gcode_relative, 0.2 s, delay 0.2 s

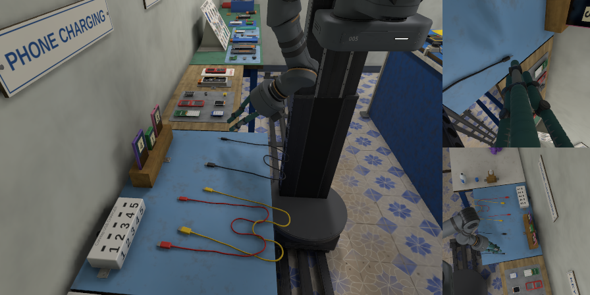R 212 -365 81, -23 -64 -73, 53 -72 46, 22. Base. Camera 996 -315 588, -79 -10 -61, -10 99 -3

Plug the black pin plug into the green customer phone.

G91 G1 X0.4 Y1.5 Z-2.6 A-2.0 B3.3 C4.9 S22.4
